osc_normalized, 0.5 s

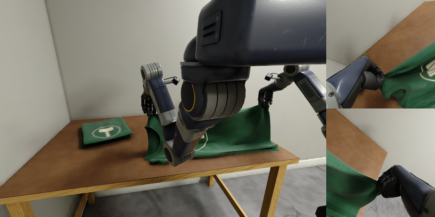R 497 -308 1026, 2 0 -100, 100 0 2, 0, tips 19 46 122, 22 59 127, 4 50 124, -13 47 122, -27 49 109. L 494 291 1026, 2 0 -100, -100 -1 -2, 0, tips 16 -44 122, 18 -58 126, 3 -53 125, -13 -48 121, -28 -50 109. Base. Camera -214 356 1275, 94 -15 -30, -16 -99 -2

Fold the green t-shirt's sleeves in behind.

[-0.228, 0.002, 0.156, -0.006, -0.052, -0.003, 1.00, 0.000, 0.000, 0.000, 0.000, 0.000, 0.000, 0.000, 0.000, 0.000, 0.000, 0.000, 0.000, 0.000, 0.000, 0.000, -0.228, 0.000, 0.156, -0.003, -0.040, -0.005, 1.00, 0.000, 0.000, 0.000, 0.000, 0.000, 0.000, 0.000, 0.000, 0.000, 0.000, 0.000, 0.000, 0.000, 0.000, 0.000, 0.000, 0.000, 0.000]
